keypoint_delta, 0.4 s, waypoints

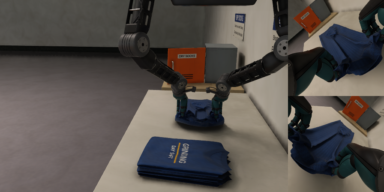R 377 528 1463, 1 100 -6, 3 6 100, 3, tips 16 40 123, 21 58 125, 4 58 124, -12 56 122. L 205 525 1488, -2 100 -5, -29 -6 -96, 3, tips 17 -42 122, 21 -60 125, 5 -59 125, -13 -56 122. Base. Camera 1419, 0 27 96, 100 0 0

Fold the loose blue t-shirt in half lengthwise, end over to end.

R502492505501500503501500494t503525488i499485494m501494497r500499499 L499492505501500503498499494t502477489i499517494m500508497r500502499
